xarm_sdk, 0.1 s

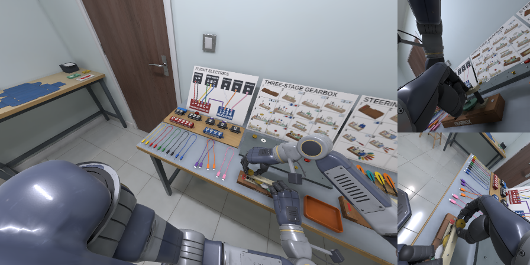R 441 -40 84, 0 -1 -100, 5 100 -1, 17, tips 14 29 124, 24 60 126, 6 61 125, -10 42 56, -22 42 51. L 432 -149 69, 80 27 -54, -51 -18 -84, 0, tips 21 -44 80, 17 -50 125, 6 -43 74, -10 -40 66, -22 -38 60. Base. Camera 105 34 573, 64 31 -70, 43 -90 0
right.set_servo_cartesian([441.0, -40.2, 83.7, -179.5, -0.2, 177.0])
right.set_gripper_position(150)
right.move_thumb(14.0, 28.6, 124.2)
right.move_index(24.1, 60.2, 126.1)
right.move_middle(6.1, 60.8, 125.0)
right.move_ring(-10.4, 42.3, 56.0)
right.move_little(-21.8, 41.6, 51.0)
left.set_servo_cartesian([431.9, -148.8, 69.0, -122.5, -0.4, -71.3])
left.set_gripper_position(0)
left.move_thumb(20.8, -43.9, 80.3)
left.move_index(16.7, -50.4, 125.2)
left.move_middle(6.3, -43.1, 74.2)
left.move_ring(-9.9, -40.4, 66.2)
left.move_little(-22.3, -38.3, 60.1)
base.move(0.0, 0.0, 0.0)

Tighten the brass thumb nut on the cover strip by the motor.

right.set_servo_cartesian([441.0, -41.4, 83.2, -179.8, 0.1, 152.0])
right.set_gripper_position(22)
right.move_thumb(17.3, 40.5, 121.2)
right.move_index(22.3, 51.4, 123.3)
right.move_middle(6.4, 55.0, 123.3)
right.move_ring(-10.5, 42.3, 56.1)
right.move_little(-21.4, 41.5, 50.9)
left.set_servo_cartesian([432.5, -147.3, 63.1, -123.0, 0.0, -71.1])
left.move_thumb(21.4, -44.4, 80.9)
left.move_index(16.8, -46.3, 123.1)
left.move_middle(6.1, -42.8, 74.8)
left.move_ring(-9.9, -40.6, 66.1)
left.move_little(-22.4, -38.6, 60.6)
base.move(0.0, -0.2, 0.0)
